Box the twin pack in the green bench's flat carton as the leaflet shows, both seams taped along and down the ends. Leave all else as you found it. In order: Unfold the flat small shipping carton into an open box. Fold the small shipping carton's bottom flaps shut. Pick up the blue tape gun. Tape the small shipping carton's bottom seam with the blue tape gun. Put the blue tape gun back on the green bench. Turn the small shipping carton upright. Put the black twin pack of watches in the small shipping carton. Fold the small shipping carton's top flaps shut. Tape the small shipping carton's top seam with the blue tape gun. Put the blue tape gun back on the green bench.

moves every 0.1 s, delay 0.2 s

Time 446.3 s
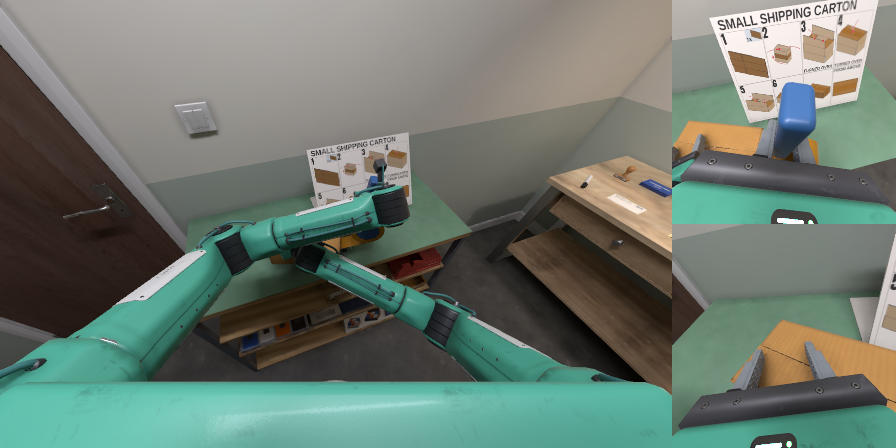C548 R455651368450547573583500556060e565638288 L524615372490563577598519497023e439604319 E500548

L495483500500500502500
L493482500500500501500
L491482500501499500500
L490482501501499499500
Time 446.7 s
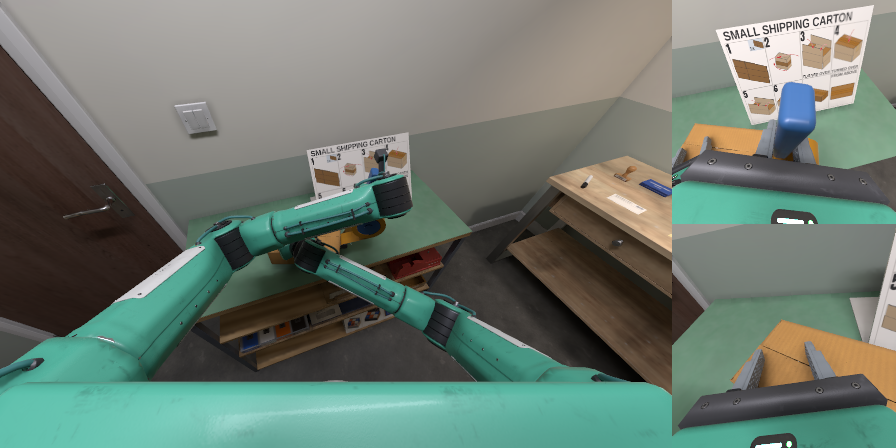C548 R455651368450547573583500556060e565638288 L523609372490563577598518497023e440602320 E500548

L488486500500500497500
L485488500500500495500e484498500
L484490500500500494500e482500499
L484491500500500494500e482503498
